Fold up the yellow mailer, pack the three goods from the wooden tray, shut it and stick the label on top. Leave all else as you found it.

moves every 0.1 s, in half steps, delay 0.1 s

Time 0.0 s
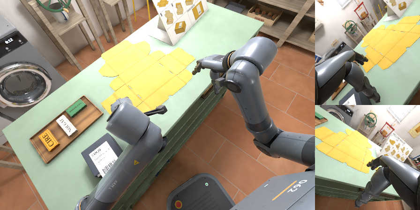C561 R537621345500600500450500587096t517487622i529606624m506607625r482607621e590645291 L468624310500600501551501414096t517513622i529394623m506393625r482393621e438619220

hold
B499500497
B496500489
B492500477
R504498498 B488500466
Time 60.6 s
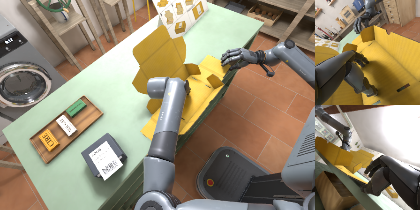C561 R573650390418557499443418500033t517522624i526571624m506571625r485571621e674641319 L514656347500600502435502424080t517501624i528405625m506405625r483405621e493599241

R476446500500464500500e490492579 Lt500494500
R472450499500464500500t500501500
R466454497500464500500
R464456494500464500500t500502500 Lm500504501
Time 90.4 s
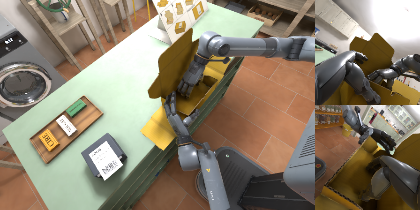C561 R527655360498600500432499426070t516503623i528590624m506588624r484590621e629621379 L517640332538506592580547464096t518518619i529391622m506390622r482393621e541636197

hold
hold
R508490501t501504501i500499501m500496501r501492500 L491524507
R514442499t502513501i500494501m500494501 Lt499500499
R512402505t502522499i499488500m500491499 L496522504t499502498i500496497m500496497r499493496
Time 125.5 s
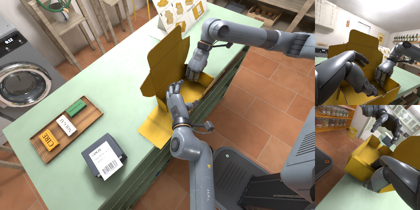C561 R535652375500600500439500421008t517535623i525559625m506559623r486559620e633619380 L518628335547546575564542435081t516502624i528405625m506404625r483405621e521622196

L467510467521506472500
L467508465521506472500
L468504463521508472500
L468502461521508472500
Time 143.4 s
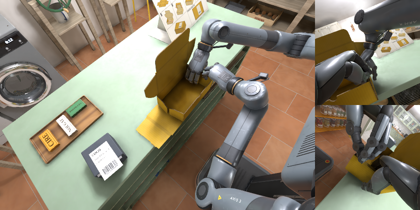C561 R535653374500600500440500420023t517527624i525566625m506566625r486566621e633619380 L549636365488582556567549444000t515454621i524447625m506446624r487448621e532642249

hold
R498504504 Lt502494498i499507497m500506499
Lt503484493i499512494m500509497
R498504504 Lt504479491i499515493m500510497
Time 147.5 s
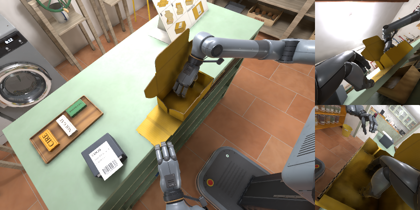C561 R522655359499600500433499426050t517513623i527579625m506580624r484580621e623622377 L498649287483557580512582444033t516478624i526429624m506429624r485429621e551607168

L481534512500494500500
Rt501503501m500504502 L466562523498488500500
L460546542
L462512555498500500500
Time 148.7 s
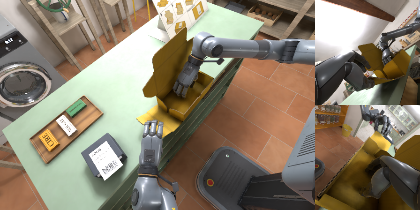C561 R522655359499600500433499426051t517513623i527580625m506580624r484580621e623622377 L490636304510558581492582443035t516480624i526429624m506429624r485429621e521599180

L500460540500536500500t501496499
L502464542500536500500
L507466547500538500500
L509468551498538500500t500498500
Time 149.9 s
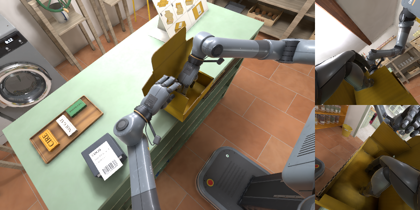C561 R522654359499600500433499426050t517514624i527580625m506580625r484580621e623622377 L507621335553558563463582456031t517476623i526429624m506429624r485429621e497601215

Ri500503500 L501534510
Rt500504499 L480534484t499503501
L469534469
L465534466t499505500
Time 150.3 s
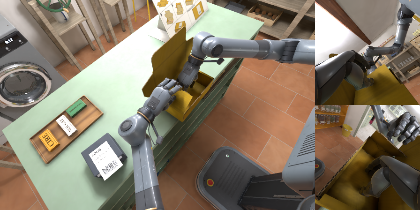C561 R522654359499600500433499426050t517514624i527580625m506580625r484580621e623622377 L507628335552557563463582456028t517474624i526429624m506429624r485429621e498605217

Ri500503500 L469540471t499506500
L476544479496500502500t500507500
L488540495489500509500t500502500
Rt501503500 L499534506480500516500t501499500
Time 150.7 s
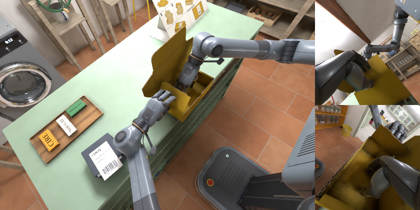C561 R522655359498600500433499426050t517514623i527580625m506580625r484580621e623622377 L502636329551559562462580454035t516480624i526428624m506429624r485429621e499606214

Ri500503500 L505522513476500520500
Rm500504501 L505514513472500521500i500501500
L503508510470500523500t500499500
L501508510470500523500
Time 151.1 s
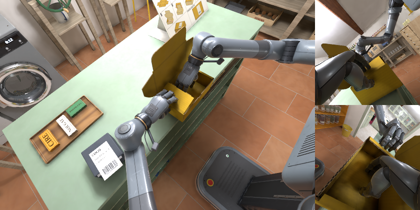C561 R522655359498600500433499426050t517514623i527580625m506580624r484580621e623622377 L503640330541577549451564441034t517478624i526429624m506428624r485429621e497600215

L503508510472500523500m500502500
L503508510472500523500m500502501
L503510510472500523500
L501510510472500523500
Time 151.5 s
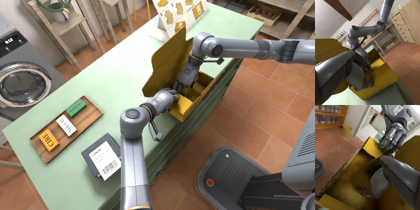C561 R522655359499600500433499426050t517514623i527580625m506580624r484580621e623622377 L504642331525592531441540430032t517478624i526429625m506429624r485429621e493589218

L501510510470500521500
L501512510470500521500
L501514508470500523500
Rm500503502 L501512508474500521500
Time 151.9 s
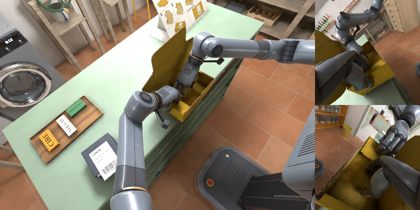C561 R522655359499600500433499426050t517514623i527580625m506581624r484580621e623622377 L504644332508599510436513424032t517478624i526429625m506429625r485429621e490580226

Rt501502501 L499508506483500512500
Ri500502500
hold
L496504502500502500500
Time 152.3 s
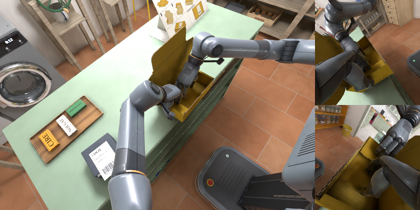C561 R522655359499600500433499426051t517514624i527582625m506580625r484580621e623622377 L505645332500600500436500423033t517478624i526429625m506429625r485429621e489574232

Ri500499500 Lm500501499
Ri500498500 L496506504
L493516505
Ri500498500 L489526509
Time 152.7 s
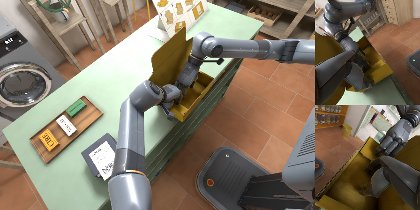C561 R522655358499600501433500426050t517514624i527581625m506580625r484580621e623622377 L504645332499600500435500424033t517478624i526429625m506429624r485429621e489574232

Rt500502499 L487532511
L487534511
Ri500498500 L487532511
Rm500505502 L487528511t500497500i500499500m500500501r500502500
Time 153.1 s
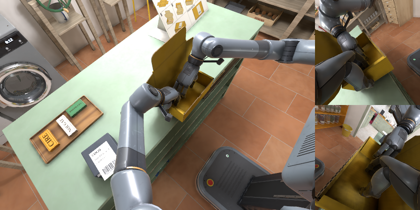C561 R522655358498600500433499426051t517513623i527581625m506579624r484580621e623622377 L503651334500600500435500424033t517478624i526429625m506429624r485429621e489578235

L489520507t500495500m500499500r500505500
L492508501
L494502499t500499500r500499500
Ri500498500 L494502499t501492498i500505499m500504499r500502500
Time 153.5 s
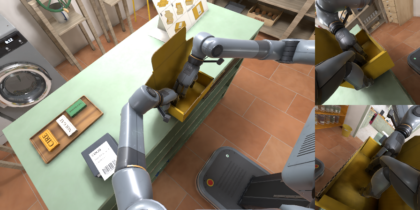C561 R522655358498600500433499426051t517513623i527581625m506579624r484580621e623622377 L501654334500600500435500424030t517474624i526428625m506428624r485431621e489580236

L494502499t502482495i499511498m500507499r500503499
Rm500506501 L492502499t502475491i499515496m500509497r500504499
Ri500497500 L492500499m500508498r500505499
Rt501504501 L494500499500498500500t502478492i499514497m500508498
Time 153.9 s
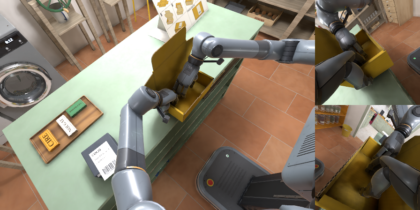C561 R522655358498600500433499426051t517513623i527581625m506580624r484580621e623622377 L501654334500600500435500424022t517469622i526431624m506431624r485431621e489580235

Rm500506502 L494500499m500508498
L494498499m500508498r500505499
L494498499t503480493i499513497m500508498
L494498501
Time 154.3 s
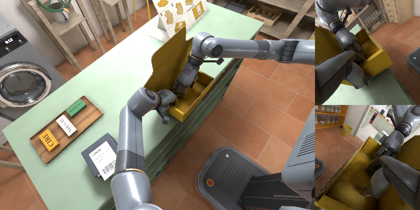C561 R522655358499600500433500426050t517514624i527580625m506580624r484580621e623622377 L500654333500600500436500423014t517465622i525435624m506434624r486434621e489580235

Ri500497500 L496498502t503481493i499512496m500507498r500504499
Lt503481493i499512496m500507498r500504499
Ri500497500
Lt503482493m500505499r500501500
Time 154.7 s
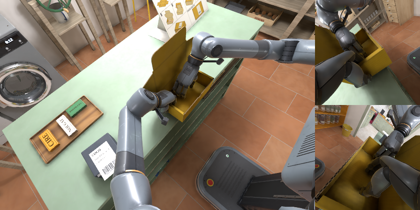C561 R521655358499600500433500426050t517513624i527580625m506580624r484580621e623622377 L500654332500600500436500423005t517461621i525440623m506439623r486438620e489580234

Lt503481493i499510497
Lt503481492m500505498r500501500
Rt500504499m500507502 Lt503480492i499511497m500506498
Li499511496m500507498
R504522502t500501499i500500501m500510501r500503500 Lr500502500
R504504502t501500500i500501501m500512502 L498500504t503479491i499511496
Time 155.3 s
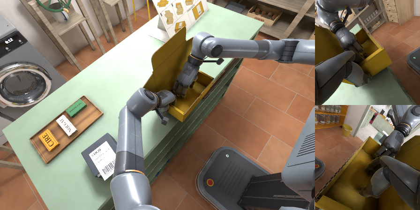C561 R521655358499600500433499426050t517513624i527580625m506580624r484580621e623622377 L500654333500600500436500423004t517461622i525441624m506440624r486439620e489580234

R502482502t500499500i500502500m500512501r500503500 L498502504
R500462502t500497501
R502444500t500503500i500496499m500499499r500497500 L500504498
R514424499500506500500t500505500m500497499r500495500
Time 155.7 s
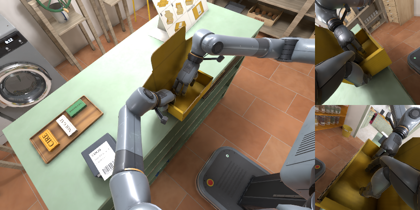C561 R522651359500600500433500426058t517512624i527582625m506591626r484583621e623621378 L499654333500600500436500423004t517461622i525441624m506440624r486439620e489580234

R524408500498512502500i500495500m500496499 Lm500508497r500503499
R528418497493520505500t500504500i500495500m500495500r500495500
R529438489489530509500i500495500m500495500r500495500
R522460484487534509500t500503500i500495500m500495500r500495500
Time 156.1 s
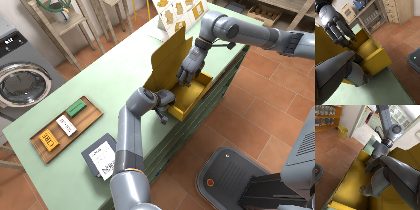C561 R526633359497600498426497433048t517517624i526576625m506587625r485578621e626617381 L499654333500600500436500423004t517461622i525441624m506440624r486439620e489580234

R512478483487534509500t500503500i500495500m500495500r500495500
R504490482487532509500t500503500i500495500m500495500r500495500
R502494482487532511500t500503500i500495500m500495500r500495500
R502494480487534511500t499504500i500495500m500495500r500495500
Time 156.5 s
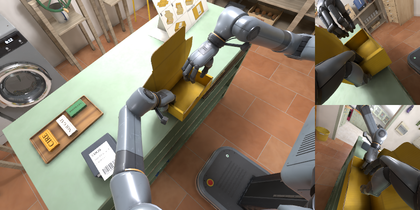C561 R529626355489599490412485455038t517520624i526569625m506581625r485572621e635621379 L499654333500600500436500423004t517461622i525441624m506440624r486440620e489580234

R502496480487534511500i500495500m500495500r500495500
R500496478487532511500t500504500i500495500m500495500r500495500
R500496478489532509500t500504500i500495500m500495500r500495500
R496498476489534509500t500504500i500495500m500495500r500495500 Lt503480492m500508496
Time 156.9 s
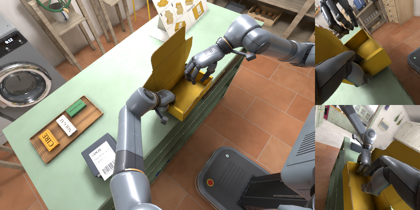C561 R529625350477596484405474480028t517524624i525563625m506574625r486566621e642627373 L499654333500600500436500423004t517461622i525441624m506440624r486440620e489580234

R491500471489534511500t500504500i500495500m500495500r500495500e505544452
R487502467491534511500t500504500i500495500m500495500r500495500
R482504462493534511500t500505500i499495500m500495500r500495500
R474506459495532512500t500505500i499495500m500495500r500495500
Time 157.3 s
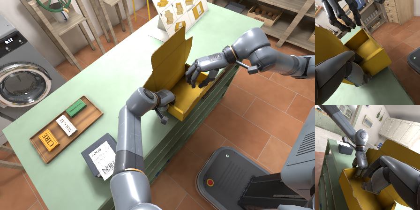C561 R527625344465592484406466508017t517529624i524557625m506568625r486559621e643636364 L499654333500600500436500423004t517461622i525441624m506440624r486440620e489580234

R468510457495532512500t500505500i500495500m500495500r500495500
R466512454497532510500t500505500m500495500r500495500
R467510452497530510500t500505500m500494500
R464510454497530510500t500505500m500494500
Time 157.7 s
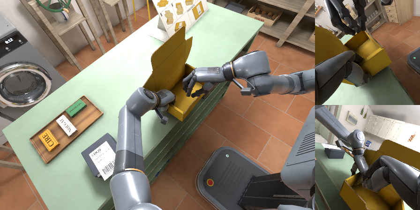C561 R521627335455589490414460532006t517535624i524552625m506562625r487553621e636644350 L499654333500600500436500423004t517461622i525441624m506440624r486440620e489580234

R464512456499530510500t500505500m500494500
R464512454499528510500t500505500m500494500e463506468
R468510457497526510500t500502499m500499499e458496498
R480506476499518506500t501509497i500495498m500498499e472494503 L500504500
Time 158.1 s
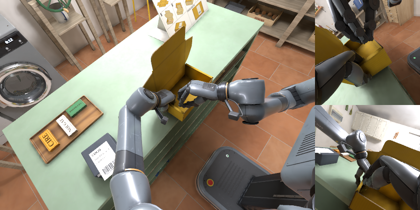C561 R513629325447585499427455551000t517540624i524552625m506555625r487551621e628648338 L499654333500600500436500423004t517461622i525441624m506440624r486440620e489580234

R493504493500506502500t501510497m500498499e492498501
Rt501511496i499494497m500497499 Lt502481492i499510496m500509495
R502500502t501504499i500497499m500499500
R502502502t501503499
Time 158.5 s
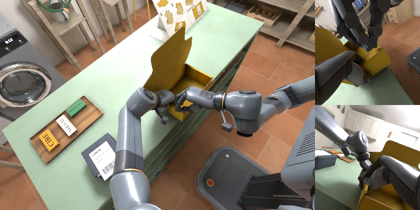C561 R510630322445583502432453557000t516543623i524552625m506553624r487551621e624647339 L499654333500600500436500423004t517461622i525441624m506440623r486440620e489580234

R503516506500498500500
R507526509500496502500t501503499
R505524507500496502500i500497499
R502520502500498500500
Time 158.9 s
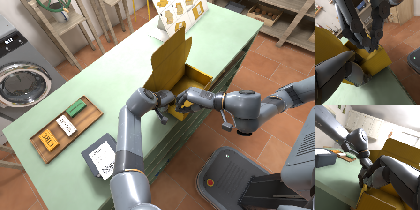C561 R511633323444583502432453556000t516542623i524553625m506553624r487551621e628648340 L499654333500600500436500423004t517461622i525441624m506440623r486440620e489580234

R500518500
R500516500
R500516502
R500520502t501507498i500494498
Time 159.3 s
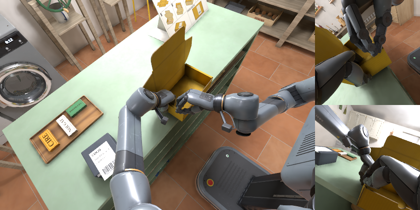C561 R511636323444583501432453555000t517543623i524553625m506553624r487551621e630648340 L499654333500600500436500423004t517461622i525441624m506440623r486440620e489580234

R500520502t502517493i499488495m500496498
Rt503525488i499482492m500492497
hold
R498518502m500492497
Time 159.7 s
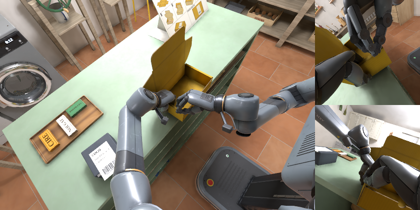C561 R511636323443582502432452555000t516546622i524553625m506554624r487551621e631648340 L499654333500600500436500423004t516461622i525441624m506440623r486440620e489580234

hold
hold
R498520502 Lt501491497i500505499m500505498r500502499
Lt499500500i500501500m500501500r500501500
R498522502 Lt500501500i500499500m500499500r500499500
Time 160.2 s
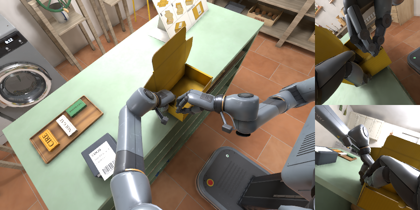C561 R511636323443582502432451555000t515546622i524553625m506554624r487551621e631648340 L499654333500600500436500423004t516461622i525440624m506440623r486440620e489580234

R498524502 Lt500501500i500498500m500498500r500498500
Lt500501500i500498500m500498500r500497500
Lt500502500i500497500m500497500r500497500
Lt501504500i500497500m500497500
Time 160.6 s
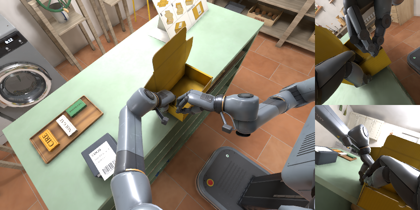C561 R511637323443582502432451555000t515547622i524553625m506554624r487551621e631648340 L500654333500600500436500423009t516463623i525438624m506438624r486438620e489580234

Lt500503500m500499500
Lt500506500m500499500r500499500
Lt500505501m500499501r500498501
Lt501505501
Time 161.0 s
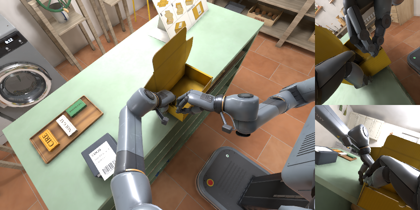C561 R511637323443582502432451555000t515547622i524553625m506554624r487551621e631648340 L500654333500600500436500423016t516467623i525435624m506436624r486436620e489580234

Li500499501
Lm500499500
L498500500t500501500i500499500
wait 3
R500490502499498494500t505521490i499483492
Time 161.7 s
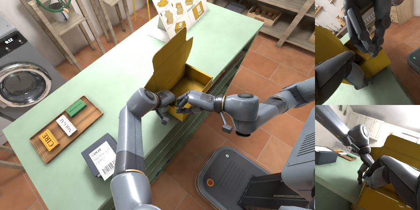C561 R511637323443582502432451555000t515547622i524553625m506554624r487551621e631648340 L500654333500600500436500423022t517472624i525434624m506434624r486434621e489580234

R503462506501496490500t503511495i499493497m500498499r500505500e473494513
R511444515503490490500t502491500i501507499m500510501r499509500e475488528
R523452526505482488500t501481502i501515500m500515501r498520501 L502500500
R532472537509476487500t501481502i502516500r499515500
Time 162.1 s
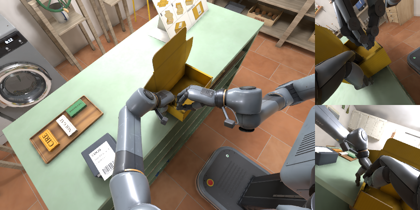C561 R512630325447585500427455552000t516545622i524555625m506555624r487556621e627647343 L499655333500600500436500423022t517473624i525434624m506434624r486434621e489580234

R536488546510472485500t500483501m500510500
R535496548510470485500r500503499
R533496548510468485500t500495500 L500500500t500503500i500497500m500497500r500497500
R534496546510468485500 L504492496
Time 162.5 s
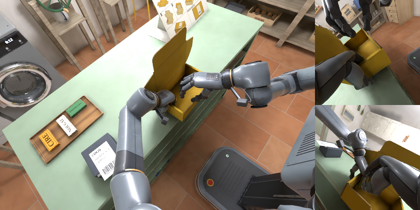C561 R520626334457590497414460532029t517525623i526570625m506570625r485571621e633642355 L500654333500600500436500423022t517473624i525434624m506434624r486434621e489580234

R534496546510470485500 L509482493
R534496546508470485500 L511478493
R534496546508470483500 L511480493500498500500
R530498545510470483500 L511480493
